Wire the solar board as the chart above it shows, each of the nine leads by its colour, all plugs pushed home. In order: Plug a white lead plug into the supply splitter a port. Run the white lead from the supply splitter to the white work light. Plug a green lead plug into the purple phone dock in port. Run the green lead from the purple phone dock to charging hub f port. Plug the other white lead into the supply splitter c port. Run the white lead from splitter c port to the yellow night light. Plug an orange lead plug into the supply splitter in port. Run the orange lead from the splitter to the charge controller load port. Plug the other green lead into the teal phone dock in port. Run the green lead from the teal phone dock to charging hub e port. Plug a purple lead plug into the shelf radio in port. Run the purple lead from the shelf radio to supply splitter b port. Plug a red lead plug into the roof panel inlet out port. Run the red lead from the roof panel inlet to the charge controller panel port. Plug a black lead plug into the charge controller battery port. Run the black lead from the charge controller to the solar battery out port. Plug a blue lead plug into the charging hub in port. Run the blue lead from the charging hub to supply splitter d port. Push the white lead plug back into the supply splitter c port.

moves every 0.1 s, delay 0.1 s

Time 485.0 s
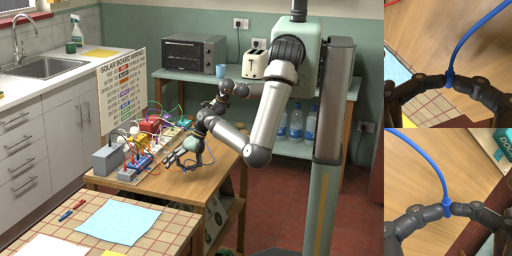C522 R521714791472591531465460585005t500486629i523578645m500509632r477581644e621674804 L491721682461591484588542522006t500514629i523419644m500491631r477423645e558673614

R468491490495511514500 L491494513512494505500
R468492491495511513500 L491494512512493505500
R467492491496512513500 L491494511512493505500
R468493491496512513500 L491493511511493506500
R468494491496512513500 L490493511512493506500
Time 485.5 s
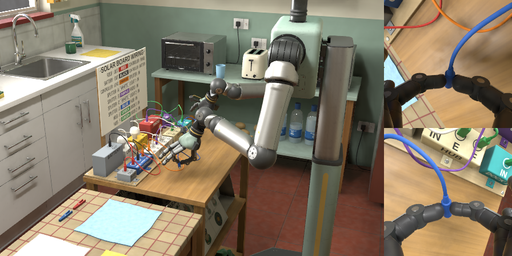C522 R502709786457585531495463593005t500486629i523578645m500509632r477578645e607673806 L485718690454589499580542543006t500514629i523422645m500491631r477422645e563676618

R470495491496512513500 L489492510512493505500
R472495492497513512500 L490492508512493504500i500501500m500510494
R472497493497513512500 L490491507512492505500m500509495
R473498494498513512500 L490492507512492505500
R476499494498513511500m500490494r500499500 L489491506511493505500
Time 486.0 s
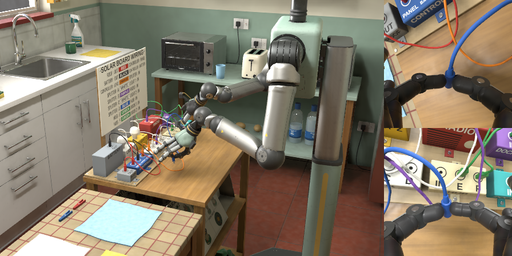C522 R485707783446575538526472592005t500486629i523578645m500510632r477578645e587665812 L479714695445583512569537562006t500514629i523423645m500491631r477422645e572680625

R478499495499514511500t500507496m500489493 L490491504512493505500
R481501496499514511500m500490494 L490491503512493505500
R483501499500514511500m500488493 L490491502512493505500t500493495m500510494
R485503500500514511500t500508496m500486491 L489490501512492505500t500493496m500509495
R487504501501515510500t500510495m500484490 L489489499512492505500e512501514
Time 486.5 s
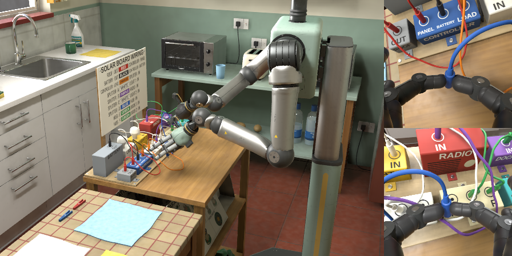C522 R472707781442563552554482582005t500486629i523578645m500510632r477577645e567656808 L472709698436574521556527578006t500514629i523423645m500491631r477422645e583683636

R490505502502515509500t500509495i500499500m500485490r500500501 L490490498512493505500
R493505503502515510500t500510494m500484489 L490490497512493505500
R497507505503514510500t500511493m500482488 L490490496512493505500
R500508507504515509500t500512492i500501500m500480486 L490489495512493505500
R502508509504515509500t500512493m500482488 L491490494512493505500
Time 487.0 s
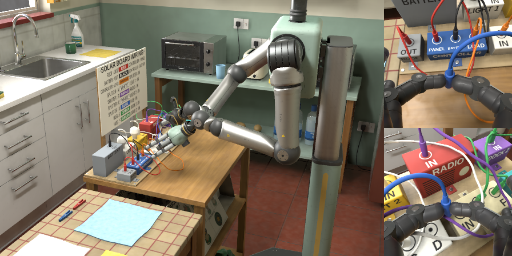C522 R467710784448550569577493564005t500486629i523577645m500509632r477578645e553652796 L466704697427562527543512590006t500514629i523423645m500490631r477422645e589683644

R503506508503512507500m500480486 L493492495510495504500
R504504506503508504500i500499500m500482488 L496495496507497503500
R503502503502504502500t500508495i500498501m500487492 L499496497503498502500
Rt500507496i500499500m500489493
L501499501
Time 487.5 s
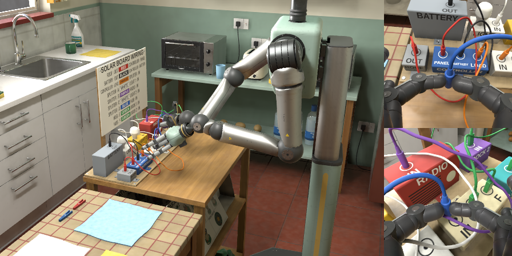C522 R468713788456540581588500548005t500486630i523577645m500509632r477577646e549653786 L462700694421553530535500594006t500514629i523423645m500490631r477422645e592683646

Ri500501500
hold
hold
R502499500 L501498500
hold
R502499501
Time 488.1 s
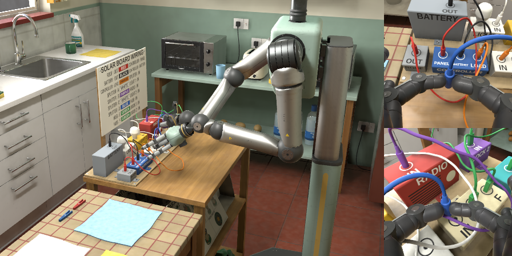C522 R468713788457540580588499548005t500486630i523578645m500509632r477577646e549653786 L462700694420553529535500594006t500514629i523423645m500490631r477422645e592683647

hold
hold
hold
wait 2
R504504504500501500500
R507509507501501499500
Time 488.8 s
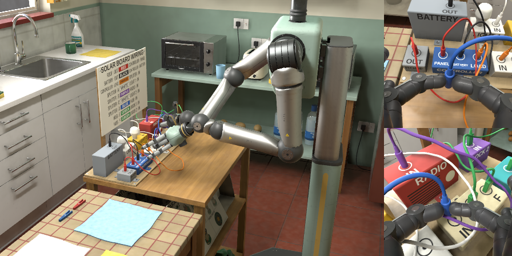C522 R468713788457540580588500548005t500486630i523578645m500509632r477577646e549653786 L462700694420553529535500594006t500514629i523423645m500490631r477422645e592683647

R506511507
R502510504t500509495m500487492r500500499
Rt500510494m500485490
R501501499t500509494m500486491
Rt500508495m500488492
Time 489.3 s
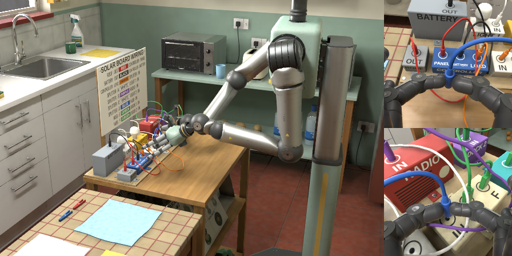C522 R469718790458540581588498547005t500486630i523578645m500509632r477577645e552656785 L462700694420553529535500594006t500514629i523423645m500490631r477422645e592683647

Rt500509494m500486491
Rt500511493m500483489
R502502499502500502500t500512492m500481487
R503505499504500505500t500513491m500479485
R502504499503500504500t500514491
R501502499
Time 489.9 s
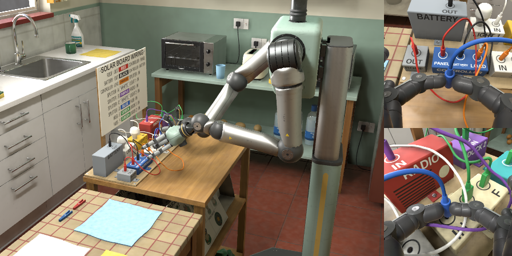C522 R470719790456536582588500547005t500486630i523578645m500509632r477577645e552657782 L462700694420553529535500594006t500514629i523423645m500490631r477422645e592683647

R501502500
R502503500t500511493i500499500m500483489r500500501e504506492
Rt500512492m500482488
Rt500513491m500480486
Rt500514491i500501500m500479485
